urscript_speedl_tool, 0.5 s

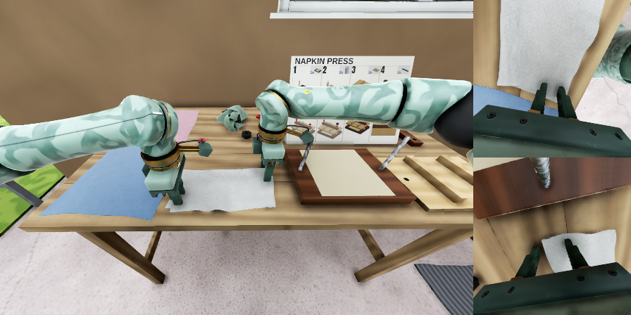R 88 347 334, 1 100 -1, 3 -1 -100, 49. L -147 340 239, 0 100 0, 6 0 -100, 21. Base. Head -3 41. Camera 360, 0 66 75, 100 0 0

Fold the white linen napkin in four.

speedl(in_tool([0.000, 0.000, 0.000, 0.00, 0.00, 0.00]), a=5) # right
rq_move(141) # right
speedl(in_tool([0.009, -0.063, -0.033, -0.02, 0.00, 0.00]), a=5) # left
rq_move(157) # left
set_base([0.000, 0.000, 0.000])
set_head([0.00, 0.00])
